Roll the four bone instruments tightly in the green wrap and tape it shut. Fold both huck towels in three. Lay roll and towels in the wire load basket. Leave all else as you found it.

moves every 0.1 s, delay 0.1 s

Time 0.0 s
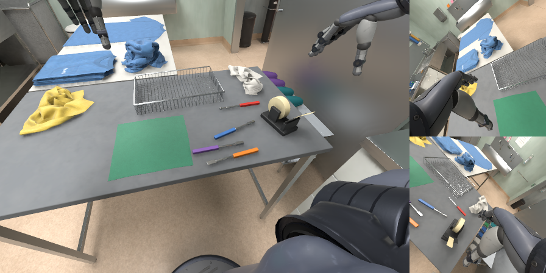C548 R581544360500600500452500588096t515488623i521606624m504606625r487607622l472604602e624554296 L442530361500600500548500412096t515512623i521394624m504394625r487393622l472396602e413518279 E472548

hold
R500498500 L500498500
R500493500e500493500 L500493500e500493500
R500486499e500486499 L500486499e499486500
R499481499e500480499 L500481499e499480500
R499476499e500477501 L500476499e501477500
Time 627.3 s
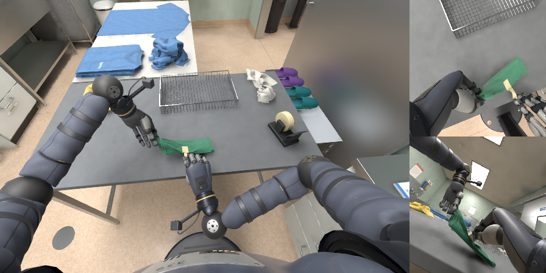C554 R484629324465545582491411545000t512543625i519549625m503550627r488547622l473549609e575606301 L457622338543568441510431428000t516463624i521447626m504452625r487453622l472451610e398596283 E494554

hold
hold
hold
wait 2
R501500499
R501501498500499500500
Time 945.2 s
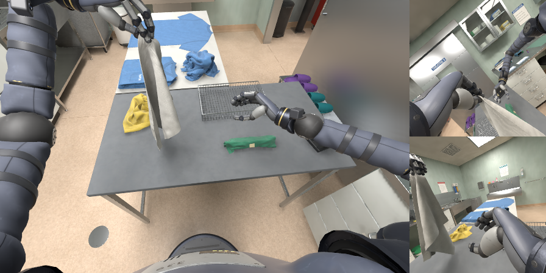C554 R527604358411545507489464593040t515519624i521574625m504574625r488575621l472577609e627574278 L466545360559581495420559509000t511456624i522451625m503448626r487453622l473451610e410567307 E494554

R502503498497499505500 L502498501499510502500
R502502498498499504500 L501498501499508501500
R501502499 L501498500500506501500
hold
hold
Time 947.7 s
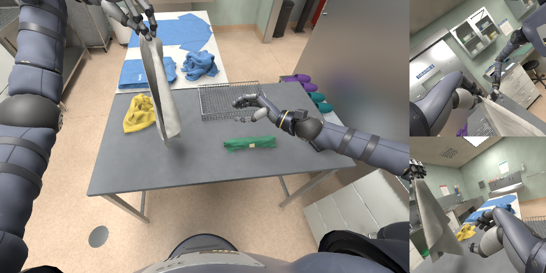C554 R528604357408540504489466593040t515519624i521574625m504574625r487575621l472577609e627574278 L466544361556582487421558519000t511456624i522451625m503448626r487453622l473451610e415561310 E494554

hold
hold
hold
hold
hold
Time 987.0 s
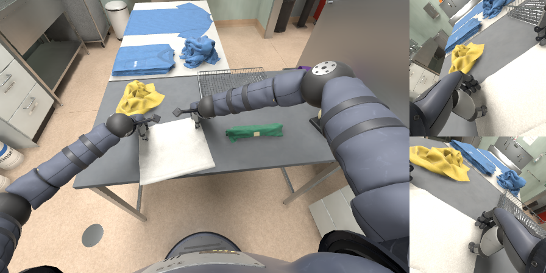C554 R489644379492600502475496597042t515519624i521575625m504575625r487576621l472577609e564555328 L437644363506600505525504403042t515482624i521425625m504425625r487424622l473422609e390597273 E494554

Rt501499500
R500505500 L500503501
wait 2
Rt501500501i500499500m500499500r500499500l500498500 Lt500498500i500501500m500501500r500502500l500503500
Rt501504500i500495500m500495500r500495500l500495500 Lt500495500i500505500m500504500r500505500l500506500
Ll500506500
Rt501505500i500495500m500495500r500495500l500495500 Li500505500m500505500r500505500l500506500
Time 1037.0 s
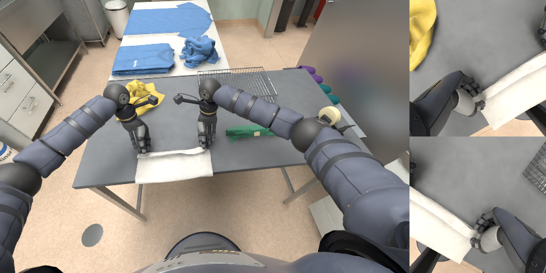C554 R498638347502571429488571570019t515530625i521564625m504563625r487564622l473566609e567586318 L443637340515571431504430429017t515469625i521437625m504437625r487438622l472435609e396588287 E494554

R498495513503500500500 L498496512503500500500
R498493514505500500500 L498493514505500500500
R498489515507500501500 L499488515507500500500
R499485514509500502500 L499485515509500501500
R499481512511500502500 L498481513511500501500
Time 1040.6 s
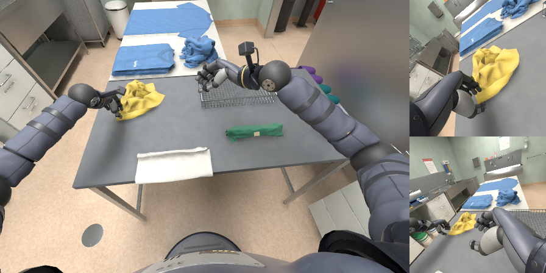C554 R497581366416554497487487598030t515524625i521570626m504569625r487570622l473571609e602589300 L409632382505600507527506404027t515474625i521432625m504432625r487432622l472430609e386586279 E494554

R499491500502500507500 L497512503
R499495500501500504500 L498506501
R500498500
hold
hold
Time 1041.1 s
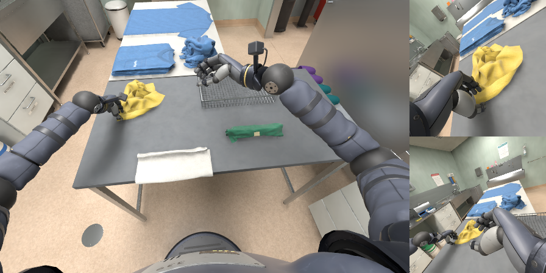C554 R497577367412547498489482598030t515524625i521570626m504569625r487570622l473571609e602591299 L407637383505599510527508404027t515474625i521432625m504432625r487432622l472430609e387588278 E494554

L500503500501499500500
L500507500
L500509499
L500509499
L500509499e500500501
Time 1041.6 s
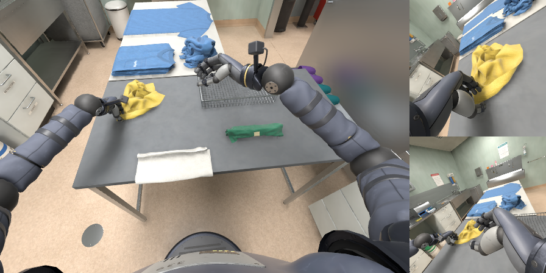C554 R497577366412547498489482598030t515524625i521570626m504569625r487570622l473571609e602591299 L407640383505599511528509404027t515474625i521432625m504432625r487432622l472430609e387589277 E494554

L501508500
L500505500
R500500500
L500500500
hold
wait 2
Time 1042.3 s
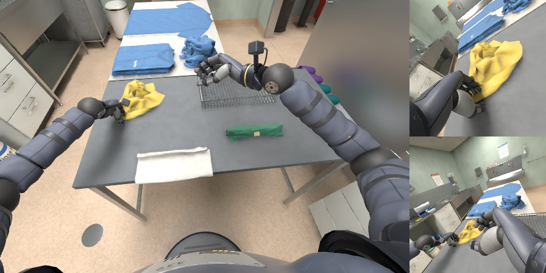C554 R497577367412547498489482598030t515524625i521570626m504569625r487570622l473571609e602590299 L407642383504599511528509404027t515474625i521432625m504432625r487432622l472430609e387589278 E494554

hold
L500501500499501501500
L500502500
hold
L500501500
L500502500
hold
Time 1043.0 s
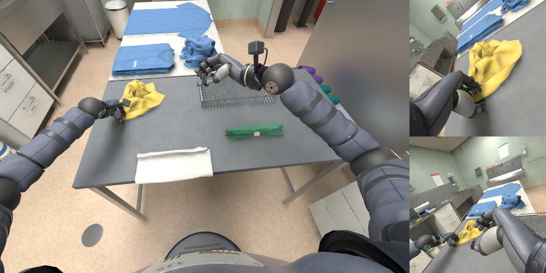C554 R497577367412547498489482598030t515524625i521570626m504569625r487570622l473571609e602591299 L407643384504599510527509404027t515474625i521432625m504432625r487432622l472430609e388589278 E494554

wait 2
Lt500495500i500504500m500504500r500505500l500505500
hold
Lt500494500i500504500m500504500r500505500l501506500
Lt500495500i500504500m500505500r500506500l501506500
Lt500495500i500504500r500505500l500506500
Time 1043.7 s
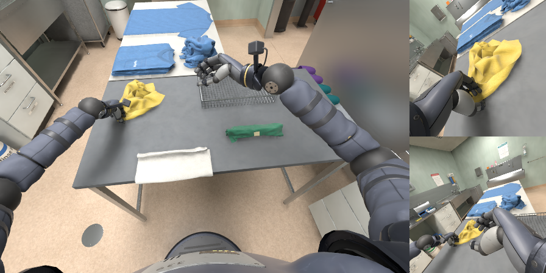C554 R497577367412547498489482598030t515524625i521570626m504569625r487570622l473571609e602591299 L407643384504599510527508404016t515468625i521437625m504437625r487438622l473437609e388589278 E494554

Lt500495500i500504500m500505500r500506500l500505500
Lt499495500i500504500m500505500r500506500l500506500
Lt499495500i500504500m500505500r500506500l500506500
Lt499494499i500505500m500505500r500506500l500506500
L500502500t500493499i500505500m500505500r500506500l500506500
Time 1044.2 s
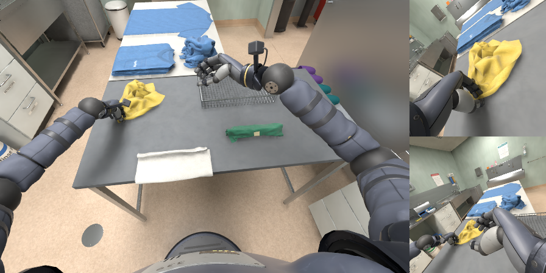C554 R497577367412547498489482598030t515524625i521570626m504569625r487570622l473571609e602591299 L407643384504599510527509404004t515463625i521443625m504444625r487447622l472446610e388589278 E494554

Lt500494500i500505500m500505500r500506500l500505500
Lt500494500i500506500m500505500
Lt499493499i500506499m500505500
Lt499492499i500508498m500505500
Lt499494498i500505498m500501500
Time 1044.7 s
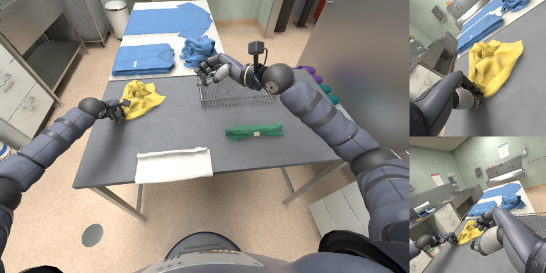C554 R497577367412547498489482598030t515524625i521570626m504569625r487570622l473571609e602591299 L407643384504599510527509404000t516461626i521448626m504450626r487453622l472451610e388589278 E494554

L500502499t500488496i499508497m500503499
Lt500482494i499510496m500504498
Lt500481494
Li499509497
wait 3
L500503500
hold
hold
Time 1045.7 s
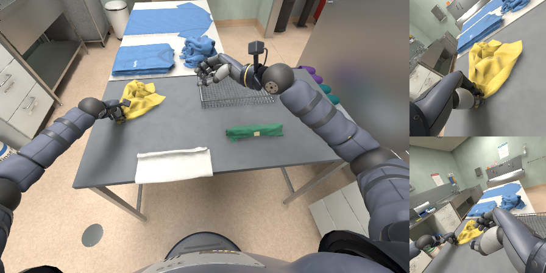C554 R497577367412547498489482598030t515524625i521570626m504569625r487570622l473571609e602591299 L407643384504599510527509404000t516462626i522449626m504451625r487453622l472451610e388589278 E494554

hold
hold
L500502500
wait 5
L500503500
hold
hold
Lt501473490i497514494m501505497
L500502500t503462483i496520491m501508496
Lt504458480i497523489m501509495
L499501500
hold
hold
hold
L501496499
L501490499501500500500
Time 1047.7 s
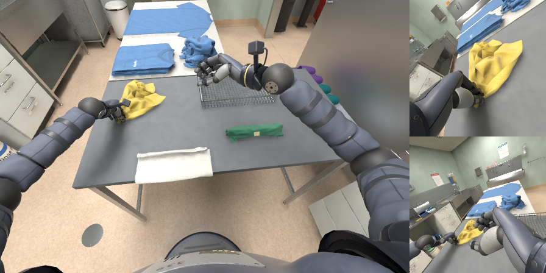C554 R497577367412547498489482598030t515524625i521570626m504569625r487570622l473571609e602590299 L407643383504599510527509404000t516460626i522448626m505451625r487453622l472451610e388589278 E494554

L501484500502501500500
L502480499502501500500
L502477499502500500500
L501477499502500500500
L501480499502501500500
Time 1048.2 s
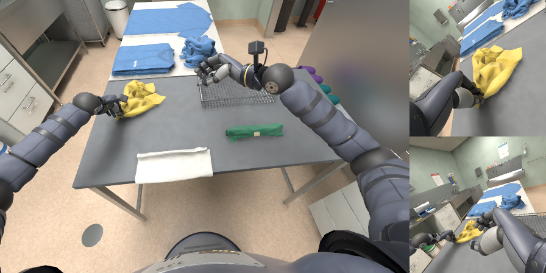C554 R497577367412547498489482598030t515524625i521570626m504569625r487570622l473571609e602590299 L408633383503599513526512404000t516460626i522447626m505451625r487453622l472451610e385586277 E494554

L501483499
L501486499501500500500
L502490499
L501495500
hold
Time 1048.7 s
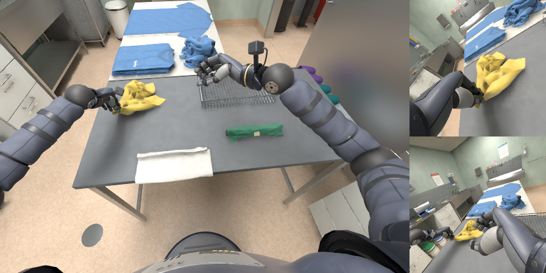C554 R497577367412547498489482598030t515524625i521570626m504569625r487570622l473571609e602590299 L409626382503599515525514404000t516460626i522447626m505451625r487453622l472451610e383585276 E494554

L500500500
hold
hold
L501498500
L502492501502501500500
L504483502504502501500
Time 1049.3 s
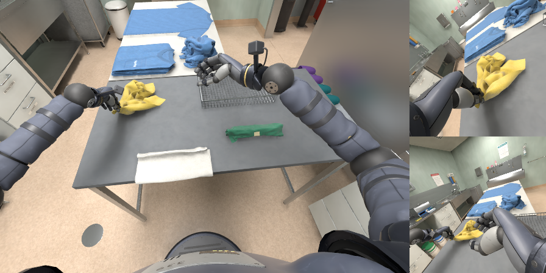C554 R497577367412547498489482598030t515524625i521570626m504569625r487570622l473571609e602590299 L409624383504599516525515404000t516460626i522447626m505451625r487453622l472451610e383584276 E494554

L505474503506502501500
L506469504507502501500
L506467504508502501500e495491500
L507466504508502501500e495490500
L508467504508502500500
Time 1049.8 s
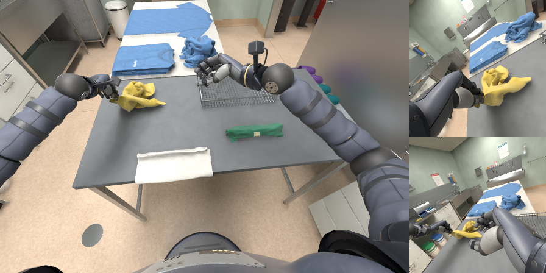C554 R497577367412547498489482598030t515524625i521570626m504569625r487570622l473571609e602591299 L412608385502596529521528406000t516460626i522447626m505451625r487453622l472451610e381581276 E494554

L507467504508502500500
L507467504508502501500
L507467504507502501500
L507467504507503501500
L508467502508503501500
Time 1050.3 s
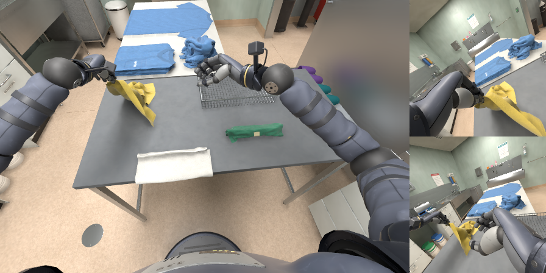C554 R497577367412547498489482598030t515524625i521570626m504569625r487570622l473571609e602591299 L416590388503591542516541410000t516460626i522447626m505451625r487453622l472451610e381578278 E494554

L508468500508502501500
L509468497507502500500
L510468494506502500500e496490501
L511469492505502500500
L511469491505503500500
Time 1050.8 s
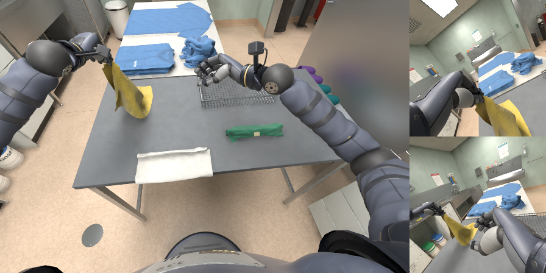C554 R497577367412547498489482598030t515524625i521570626m504569625r487570622l473571609e602591299 L421572387504585553512552415000t516459626i522447626m505451625r487453622l472451610e379574278 E494554

L511469490505503500500
L511469490505502500500m500510495
L512469490505502500500
L512468490506503500500
L512469490505503500500
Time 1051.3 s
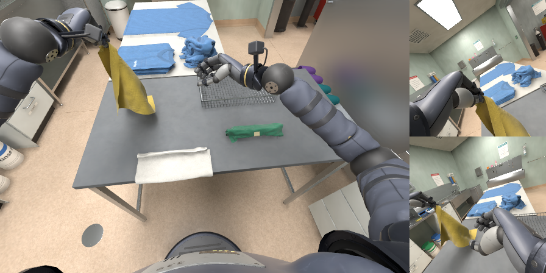C554 R497577367412547498489482598030t515524625i521570626m504569625r487570622l473571609e602590299 L428555382506579561508560421000t516459626i522447627m504451625r487453622l472451610e379570280 E494554

L511469490505502500500
L511469490505503500500
L511469490505503500500
L512469490506502500500e500488505
L512469490506502500500e500488505
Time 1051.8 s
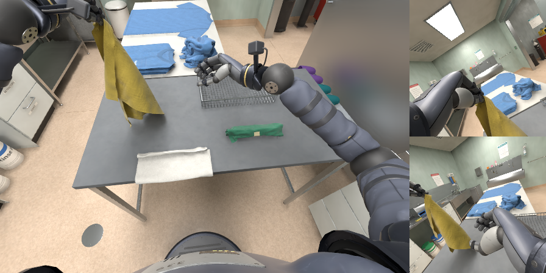C554 R497577367412547498489482598030t515524625i521570626m504569625r487570622l473571609e602590299 L433540377509574567505567426000t516459626i522446627m504451625r487453622l472451610e379567282 E494554

L511469490505503500500
L510471491505503500500
L509475492504502500500
L507481493503501500500
L505486495503501500500
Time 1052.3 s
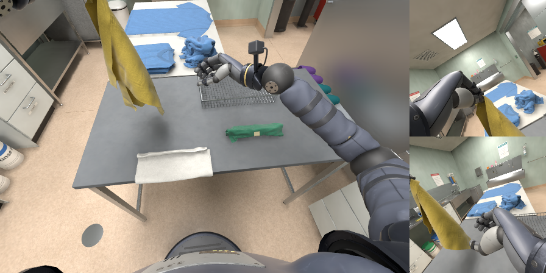C554 R497577367412547498489482598030t515524625i521570626m504569625r487570622l473571609e602590299 L439524372512567573502573432000t516459626i522446627m504451625r487453622l472451610e381560286 E494554

L503492498
hold
hold
hold
hold
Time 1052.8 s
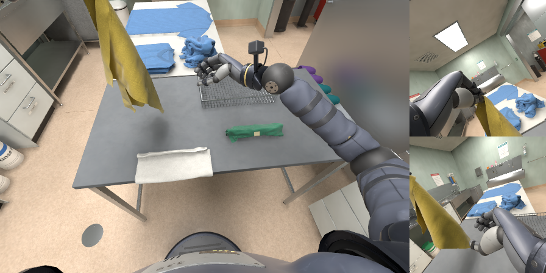C554 R497577367412547498489482598030t515524625i521570626m504569625r487570622l473571609e602590299 L440521372512566574502575433000t516459626i522446627m504451625r487453622l472451610e381559286 E494554

L500500499
hold
hold
hold
hold
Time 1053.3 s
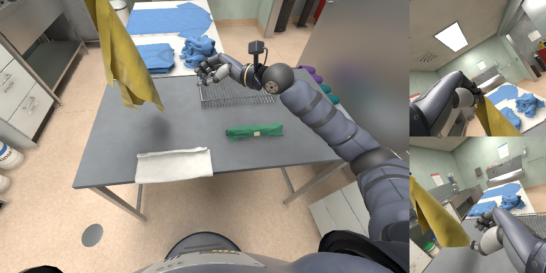C554 R497577367412547498489482598030t515524625i521570626m504569625r487570622l473571609e602590299 L440522372512566574502575433000t516459626i522446627m504451625r487453622l472451610e381560286 E494554

hold
hold
hold
hold
hold
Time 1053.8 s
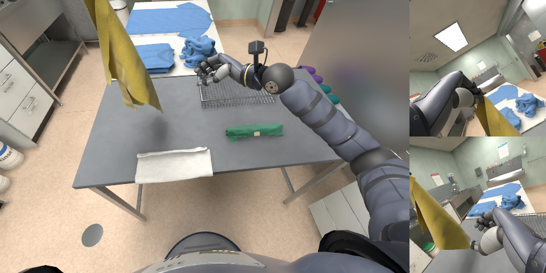C554 R497577367412547498489482598030t515524625i521570626m504569625r487570622l473571609e602590299 L440522372512566574502575433000t516459626i522446627m504451625r487453622l472451610e381560286 E494554

hold
hold
hold
hold
hold
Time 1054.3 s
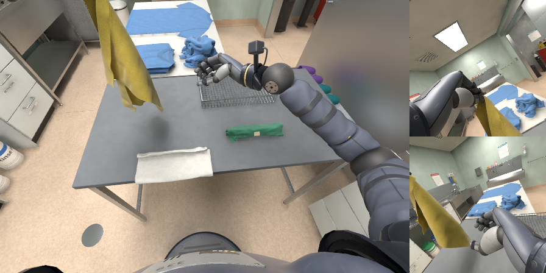C554 R497577367412547498489482598030t515524625i521570626m504569625r487570622l473571609e602590299 L440522372512566574502575433000t516459626i522446627m504451625r487453622l472451610e381560286 E494554

hold
hold
hold
hold
hold
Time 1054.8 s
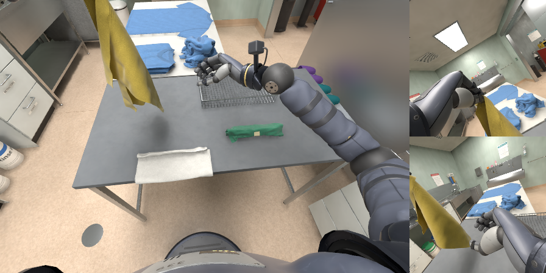C554 R497577367412547498489482598030t515524625i521570626m504569625r487570622l473571609e602590299 L440522372512566574502575433000t516459626i522446627m504451625r487453622l472451610e381560286 E494554

hold
hold
hold
hold
hold
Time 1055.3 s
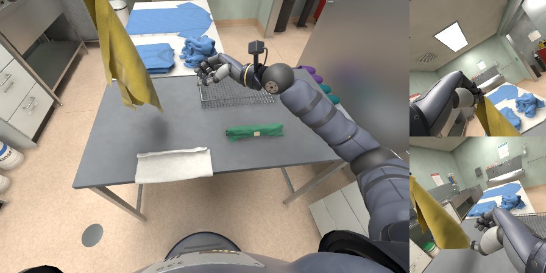C554 R497577367412547498489482598030t515524625i521570626m504569625r487570622l473571609e602590299 L440522372512566574502575433000t516459626i522446627m504451625r487453622l472451610e381560286 E494554

hold
hold
hold
hold
hold
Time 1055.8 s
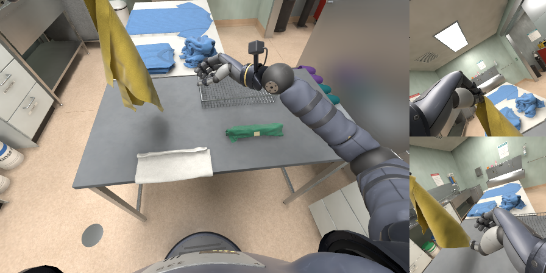C554 R497577367412547498489482598030t515524625i521570626m504569625r487570622l473571609e602590299 L440522372512566574502575433000t516459626i522446627m504451625r487453622l472451610e381560286 E494554

hold
hold
hold
R495499494499503501500t500504500i500498500m500499500r500498500l500498500
R489498487499505501500t501508498i500496499m500498499
R483496480499507501500t500504500i500498500m500499500l500499500
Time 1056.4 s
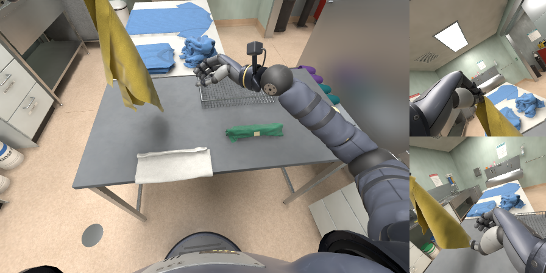C554 R494577364411546501492483598026t515528624i521568625m504568625r487568622l472570609e600593299 L440522372512566574502575433000t516459626i522446627m504451625r487453622l472451610e381559286 E494554

R479495477498508501500t500499500m500499500
R478495476497509501500
R478495476497510501500
R478495476498510502500
R478494476498509502500
